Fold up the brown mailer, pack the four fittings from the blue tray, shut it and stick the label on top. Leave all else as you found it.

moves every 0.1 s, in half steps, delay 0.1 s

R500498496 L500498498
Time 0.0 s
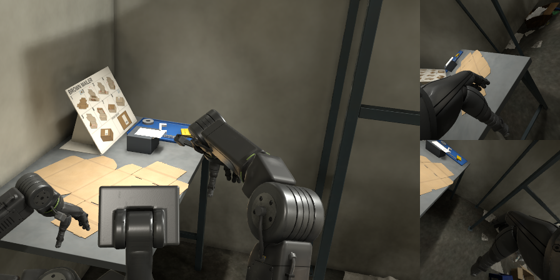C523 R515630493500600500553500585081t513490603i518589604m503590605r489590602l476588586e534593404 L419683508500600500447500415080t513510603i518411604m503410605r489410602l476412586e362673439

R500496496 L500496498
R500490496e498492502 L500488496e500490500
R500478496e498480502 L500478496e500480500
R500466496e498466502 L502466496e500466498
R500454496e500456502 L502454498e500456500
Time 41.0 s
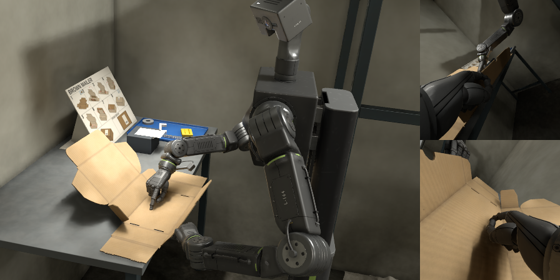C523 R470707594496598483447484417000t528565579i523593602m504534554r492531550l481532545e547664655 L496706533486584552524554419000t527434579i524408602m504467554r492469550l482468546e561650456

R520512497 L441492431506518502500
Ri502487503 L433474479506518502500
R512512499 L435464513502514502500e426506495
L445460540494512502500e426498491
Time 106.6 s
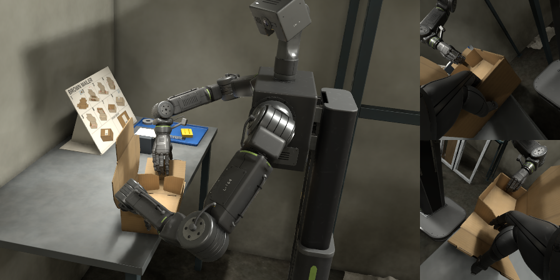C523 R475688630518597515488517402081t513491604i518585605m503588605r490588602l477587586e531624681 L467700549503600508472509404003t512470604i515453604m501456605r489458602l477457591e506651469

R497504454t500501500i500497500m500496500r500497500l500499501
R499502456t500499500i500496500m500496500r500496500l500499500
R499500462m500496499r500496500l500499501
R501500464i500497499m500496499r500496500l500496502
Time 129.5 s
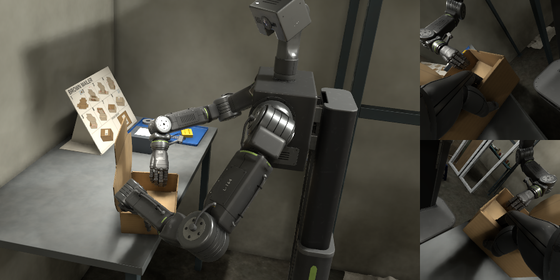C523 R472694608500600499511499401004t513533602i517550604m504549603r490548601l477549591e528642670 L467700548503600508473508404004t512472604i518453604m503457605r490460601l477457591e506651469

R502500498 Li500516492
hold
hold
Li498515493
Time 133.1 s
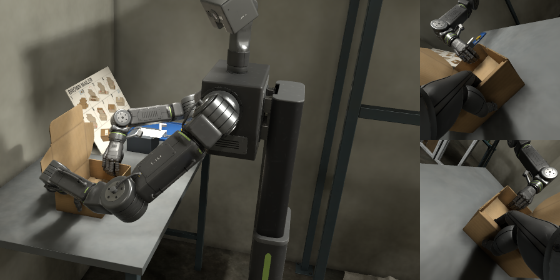C523 R427698628500600500488500401004t514533603i519549604m503548603r490547601l477549591e497646677 L409700571503600508471509405003t510472604i514455603m502456605r489457602l475457592e457648499

B501483500
Lt505467483i502513494r501506497l500502500 B502468500
B505454500
B506445499
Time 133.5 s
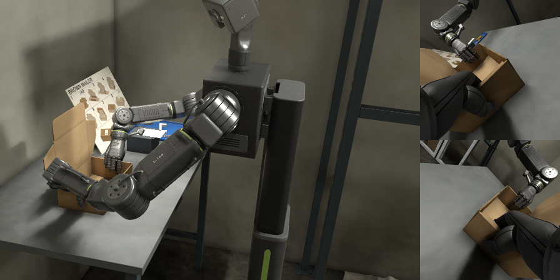C523 R429698635500600501488501401004t514533603i519549604m503548603r490547601l477549591e497647684 L411700578503600509471509405003t510472604i514455603m502456605r490457602l475456592e457648506

B507441499
B506443499
B506451500
B504463500
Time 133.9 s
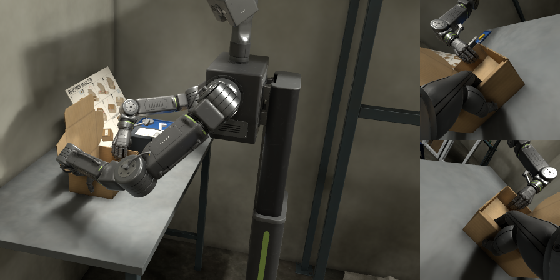C523 R431698660500600500488500401004t514533603i519549604m503548603r490547601l477549591e499646707 L413700604503600508470508405003t510472604i514455603m502456605r490457602l475457592e459648530

B502479500
hold
hold
hold
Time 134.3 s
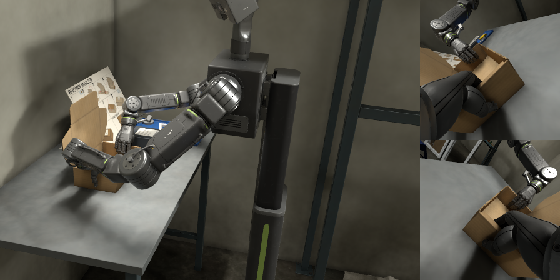C523 R432698668500600500488500401004t514533603i519549604m503548603r490547601l477549591e500647717 L414700611503600508470508405003t510472604i514455603m502456605r490457602l475457592e460648540

hold
hold
Rt502525487m501492496
hold
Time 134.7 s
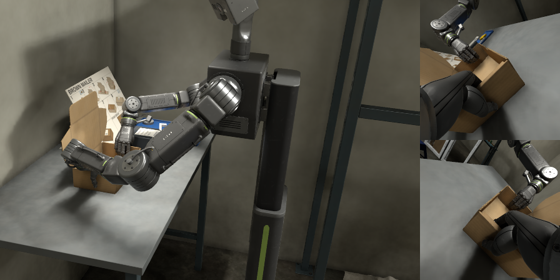C523 R432698667500600500488500401004t514533603i519549604m503548603r490547601l477549591e500647717 L414700610503600508470509405003t510472604i514455603m502456605r490457602l475457592e460648540

hold
hold
R504508496
R504514496 Lt505467482m502509495r500506496l501501499
R504522496
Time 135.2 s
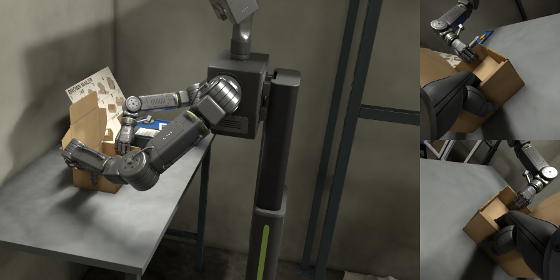C523 R432698667500600500487500401004t514532603i519549604m505548603r490547601l477549591e501647717 L414700610503600508470509405003t510472604i514455603m502456605r490457602l475457592e460648540

R504526498t502522490i498489495m499493496
R504526500498500500500t502523489i498490496m499498500r500500501 Lt506467483m502509496r501504498l501502499
R504524502498502500500t501517493i499494497m500499500r500500501
R504520506496502500500t500506498i500498499m501500500
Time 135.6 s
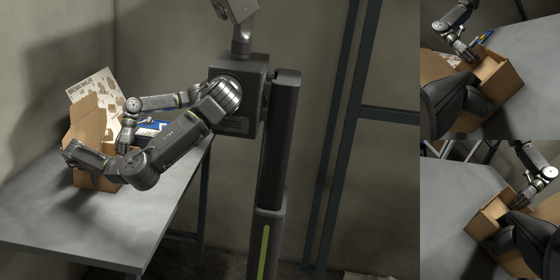C523 R432699667499600499488499401004t514532603i518549604m503548603r490547601l477549591e501647717 L414700610503600508470509405003t511472604i514455603m503456605r489456601l476457591e460648540

R504516506496502500500t500499500i501500500m501500499r500500499l500501500
R503510508496502500500t500498500i501501500m501500499r500501499l500502500
R501506508r500500499
R495502510496502502500t500499500m500501500r500501500l500502500
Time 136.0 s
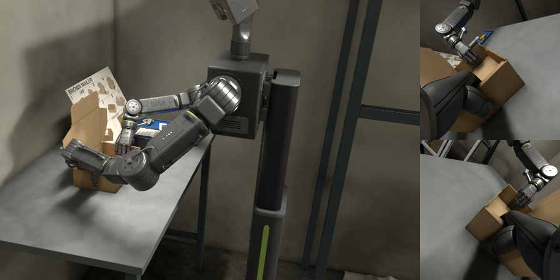C523 R432701668500600497486497401008t514530603i519551604m505550602r490549601l477551591e501648717 L414700611503600508470509405003t511471604i514455603m503456606r489456601l476457591e460648540

R489500509t500496500i500503500m500503500r500503500l500504500
R483500511t499491501i500508501m499509502r500509500l500508500
R479500511498500500500t499491501i499509501m499511502r500510501l500508500 Lt503475489i502511495m501507496r501504498
R483510507i498505501m499508502l500506500 Lt501491498i501504499m500502499r500501499l500501500
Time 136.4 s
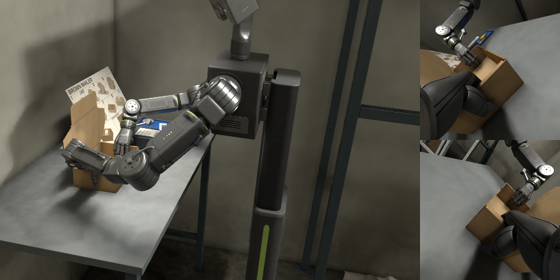C523 R430701670499600495486495401019t513525604i520557605m504556604r490555601l477557592e501648716 L414700611503600508470509405003t511471604i514455604m503456606r489456601l476457591e460648540

R492520503i498500500m499502501r500503501 Lt499501500i499500500m500499500r500499500l500499500
R500530500m499498500 Lt499501500i499500500m500499500r500497501l499497500
R504532500i500499500m500497500r500499500 Lt499502500i499499500m500498500r500497500l499496500
R504532502t500499500 Lt500502499i500499499m500498499r500497500l499496500
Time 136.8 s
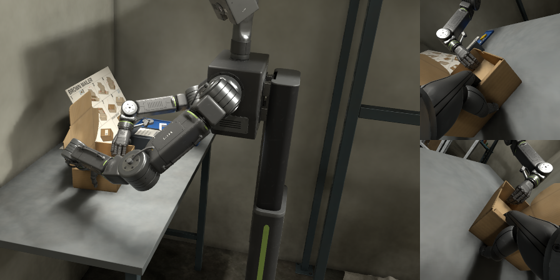C523 R428703670498600494486494401026t513520604i517559605m503560605r490560602l477561592e499648714 L414699611503600509471509405008t511473604i513452604m503454606r489455601l476456591e460648540

R504526504 L500498500i500499499r500497500
R504508504 L498478500502498498500t501507500i500491500m500493499r500489501l500488501
R504488504500500496500i500501501 L498454500506496496500t501502501i502492501r500493501l500492501e496484478
R504458502494502498500m500501500 L498434500510494497500t501506501i504487501m500492500r500491500l501489501e496478470
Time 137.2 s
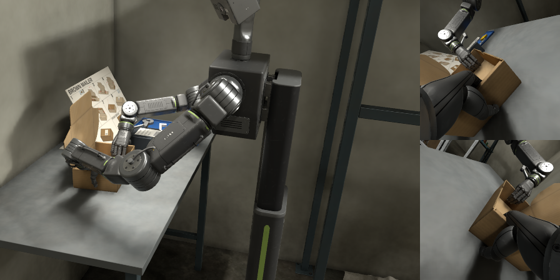C523 R427703670498600494486494401026t513520604i518559605m504559605r490559602l477561592e499649714 L414698610503600509471510405017t512477604i514447604m503448605r489448602l475448592e460648540

R504428498488506501500t500499500i500501500r500501500l500501500 L500426498512492497500t501502500i502495501r500496500
R505402492482508503500 L504424494514490497500t501503500i502497500m500495500r500495500l501494500
R505392490480512505500 L505426490514488495500i501502500
R504392498476522504500 L503430484516482495500t500501500
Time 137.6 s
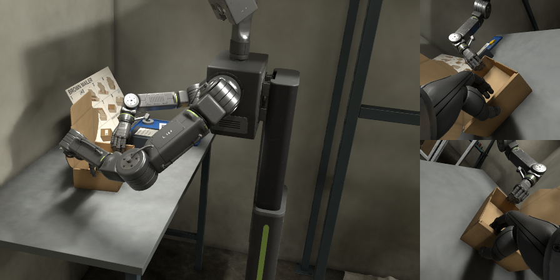C523 R428692669497599488483488402028t513519604i518560605m504560605r490560602l477561592e501647717 L413686610504599516476517404027t513480604i517439605m503441605r489441602l477439592e460644534

R505400508473530506500 L499438484518476495500
R505430512480526505500 L499456486514478497500
R505460508488516503500
hold
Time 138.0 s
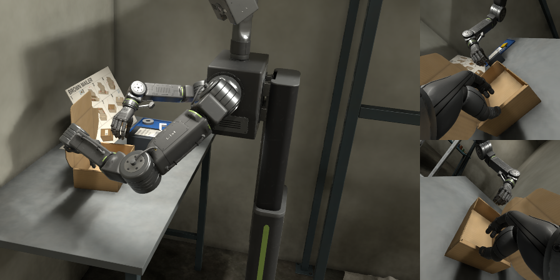C523 R428678670492597477470475408028t513519604i518560605m504560605r490560602l477562592e506645723 L413677608504597525488526404028t513481604i517441605m503440605r489440602l477438592e463643528

hold
hold
hold
Rt500499500i500501500
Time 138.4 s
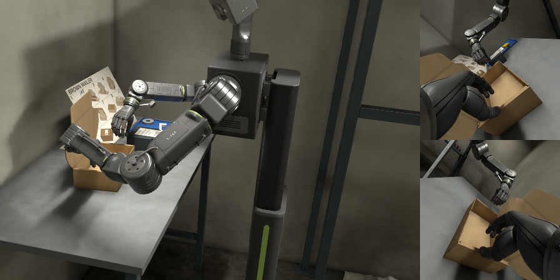C523 R428677670491597475469474409028t513519604i518560605m504560605r490560602l477562592e507645723 L413676608504596526489526404028t513481604i517441605m503440605r489440602l477438592e463643527

Rt500493502i500508502m500505502r500495498l500499500
Rt500483502i501516502m500515502r500484489l503488497
Rt500476500i502524500m501524501r501475472l506474483
Rt500478497i502521497m502524499r502479461l505473468
Rr501492469l504486466
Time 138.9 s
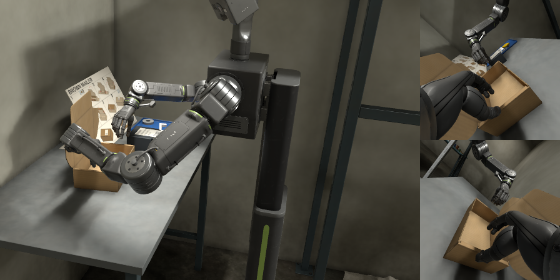C523 R428677670491597475469474409060t512503606i519576607m504574607r490543589l478547587e508645723 L413676608504596526489526404028t513481604i517441605m503440605r489440602l477438592e463643527

Rr500499482l501497477
Rr500500494l500500491
hold
Rr500500499l500500498 Lt500501500i500498500
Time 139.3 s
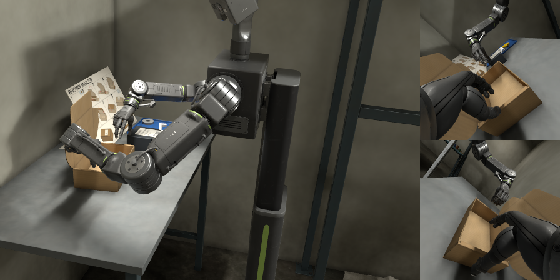C523 R428677670491597475469474409081t512490603i520589604m506589606r491534557l482533553e508645723 L413676608504596526489526404028t513481604i517441605m503440605r489440602l477438592e463643527

Lt500507501i501491502m501495501r501504498l500501500
Lt500517502i501482502m501485502r501516489l502512496
Rl500500499 Lt500525500i502475500m502476501r502525472l505526483
Lt500522498m502476499r502521461l505526468
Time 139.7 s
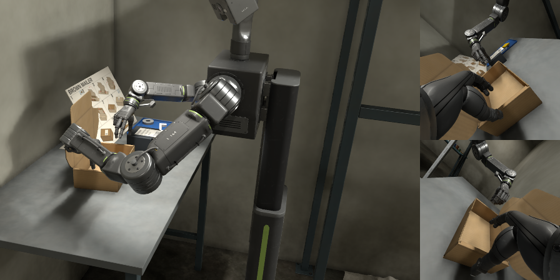C523 R428677670491597475469474409081t512489603i520589604m506589606r491534556l482533551e508645723 L413676608504596526489526404051t513492606i518427607m504430607r490451595l478446590e463643527

Lt500514497i501488497r501509467l502515465
Ll501504478
Ll500500490
Lr500500498
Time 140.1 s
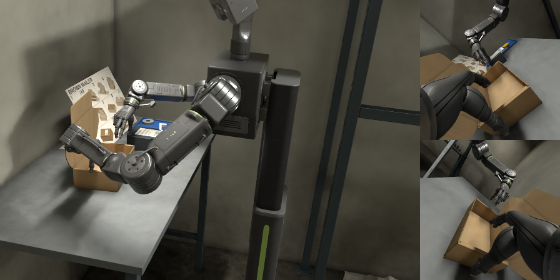C523 R428677670491597475469474409081t512489603i520589604m506589606r491534556l482532550e508645723 L413676608504596526489526404080t512510603i520411604m506411605r491466557l482467553e463643527

R510502527502510498500t500511501i500495501m500495499e517490517 L505496480502490500500
R527506574504528494500t500516501i500489501m500489499e551478540 L510490445504470500500l500500499
R541508621507546490500t500515501i500487501m500489500e584464560 L515484411508450503500
R553508646507554490500t500513500i500489500m500487500e602454564 L520480393510440503500
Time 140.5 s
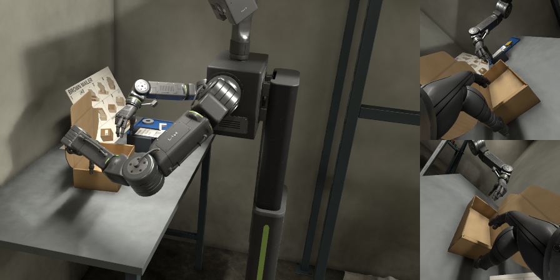C523 R429678677491597477460476411067t513501604i520581606m505582605r491534556l482532550e510643726 L413676603501596527498527404080t512511603i520411604m506411605r491466556l482467551e466642524

R555506654509558491500t500513500i500489500m500488500e602444560 L522478387510436503500
R553504656509558489500t500511500i500489500m500488500e595436551 L520478387510436501500
R551502656509558489500t500505500i500489500m500488500e585428544 L515484407508448501500
R551500656509558489500t500503500i500495500m500495500 L510490443506468500500
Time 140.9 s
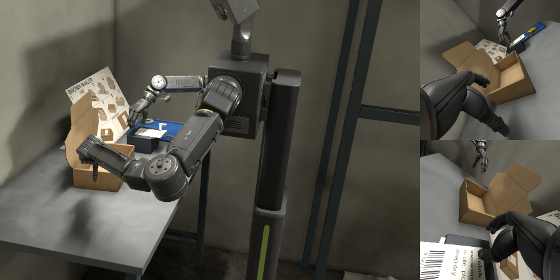C523 R438679702491598485433482428039t512515604i520567606m505567605r491534556l482532550e527635736 L416672585489594531531533411080t512511603i520411604m506411605r491466556l482467551e481634505

R551502656509558489500t500499500m500498500
R549510654509558489500t501508499i500495499m500497499r500500499l501500499
R549522652511558489500t500501500i500498500m500498500l501500500
R549536650511556489500t500506499i500495499m500496499l500500499
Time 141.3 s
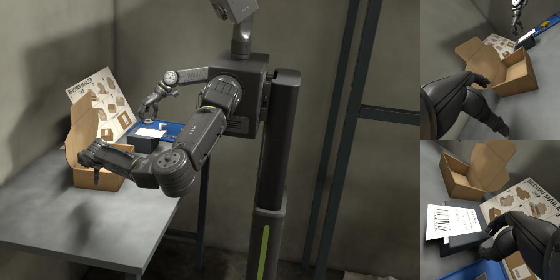C523 R446680728493599492412490454029t513519604i520561605m505561605r491534556l482532550e540622742 L417671580486594532540535415080t512511603i520411604m506411605r491466556l482467551e487627499

R549546648511556489500t500498500i500501500m500500501l500501500
R549552648509556489500i500501500
R543546623509546491500
R529530576506530494500
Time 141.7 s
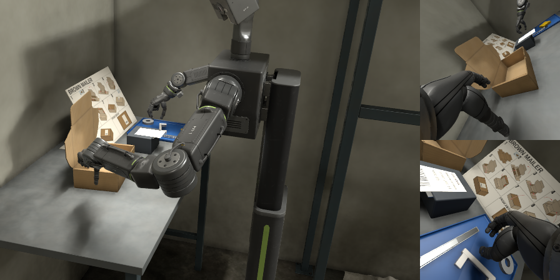C523 R454687753498600498401498484029t513519604i520560605m505561605r491534555l482533550e544616743 L417671580486594532540535415080t512511603i520411604m506411605r491466556l482467551e487627499

R514514533l500499500
hold
hold
hold
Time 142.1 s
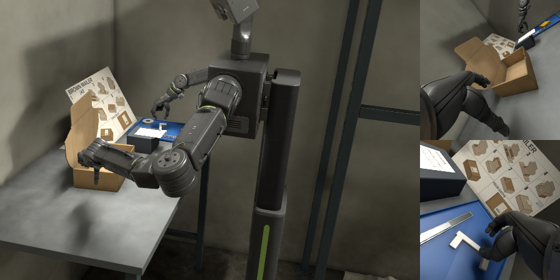C523 R456690760500600500400500493030t513518604i520561605m505561606r491534555l482533550e544616743 L417671580486594531540535415080t512511603i520411604m506411605r491466556l482467551e487627499

R502498498
hold
R502498498
hold
R502512498
R502536498
R502556498
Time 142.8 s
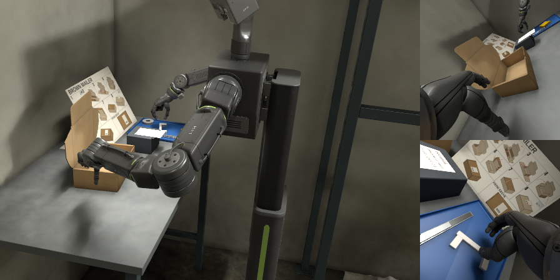C523 R456690760500600501400500493030t513518604i520561605m505561606r491534555l482532550e544616743 L417671580486594531540535415080t512511603i520411604m506411605r491466556l482467551e487627499

R502562498
R502556498
R502544498
R502530498500500500500
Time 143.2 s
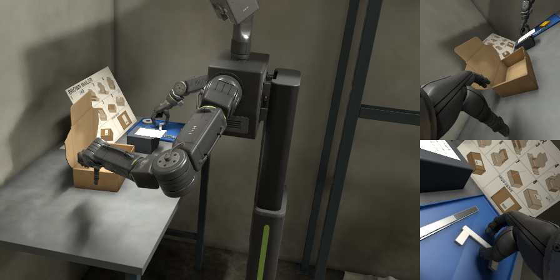C523 R457699760500600500400500493030t513518604i520561605m505561606r491534555l482532550e543624741 L417671580486594531540534415080t512511603i520411604m506411605r491466556l482467551e487627499

hold
hold
hold
R502502500t500504500i500495500m500495500
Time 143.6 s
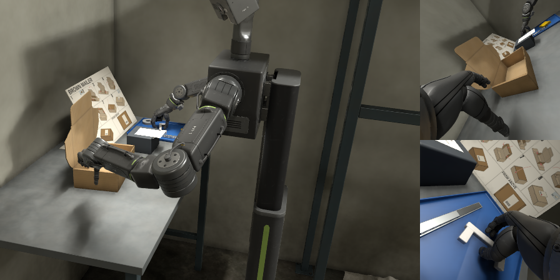C523 R456703760500600500400500493030t513518604i520561605m505560605r491534555l482532550e542627740 L417671580486594532540535415080t512511603i520411604m506411605r491466556l482467551e487627499

hold
Ri500495500m500495500
Rt500503500i500495500m500495500
Rt500503500i500495500m500495500
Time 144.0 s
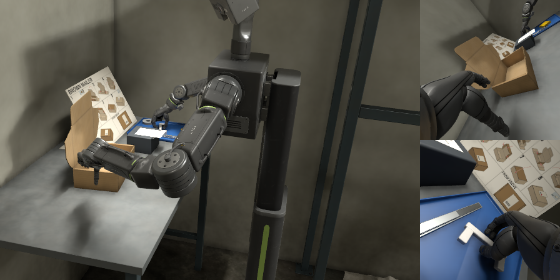C523 R456703760499600500400499493022t513521604i520557605m505555605r491534555l482532550e542627740 L417671580486594532540535415080t512511603i520411604m506411605r491466556l482467551e487627499

Ri500494500m500495500
Rt500503501i500494500m500495500
Rt500503501i500493500m500495500
Rt500504500i499493499m500495500
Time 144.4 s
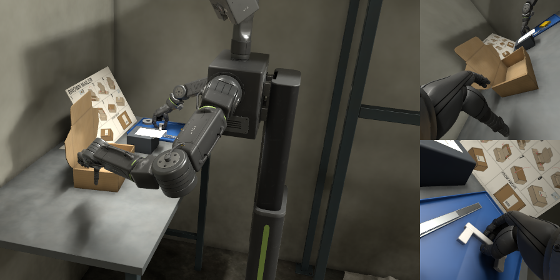C523 R456703760499600500400499493013t513524605i520552606m505549605r491534555l482532550e542627740 L417671580486594532540535415080t512511603i520411604m506411605r491466556l482467551e487627499

Rt500506500i499493500m500494500
Rt500502499m500499499
Rt500507498i499497498m500497498 L500498500
Rt500512496i499496497m499496497r500500498l501501498
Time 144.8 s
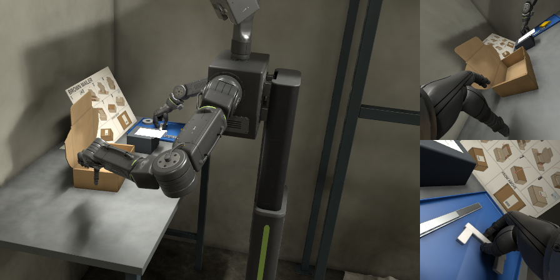C523 R456703760500600500400500493009t513525605i520546607m506547606r491534555l482532550e542627740 L417671580486594532540535415080t512511603i520411604m506411605r491466556l482467551e487627499

Rt501515495i499495496m499494497
R504504500t501514496i499494497r500500497
Rl501500498
R502492500r500500498
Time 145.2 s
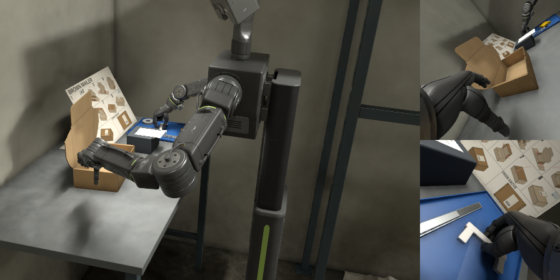C523 R456703760500600500400500493007t513527604i520547605m505547605r491534553l482533548e542627740 L417671580486594532540535415080t512511603i520411604m506411605r491466556l482467551e487627499

R502470500r500500498l500500498
R502448500
R502434500r500500498l500500498
R504440498
